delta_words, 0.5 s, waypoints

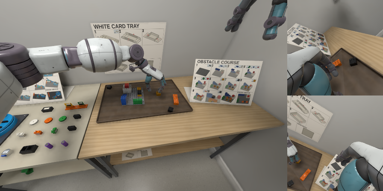R 310 37 346, 0 100 0, 3 0 100, 119, tips 21 -14 152, 30 130 154, 6 130 155. L 74 387 502, 5 100 0, -99 5 10, 43, tips 21 -26 154, 30 -90 155, 6 -89 154. Base. Head 2 41. Camera 505, 0 66 75, 100 0 0

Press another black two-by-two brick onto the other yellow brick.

R right 0t500500500 L right 87 down 17 near 76 cw 17 tipleft 3 close 1t500500500m500500500 B500500500
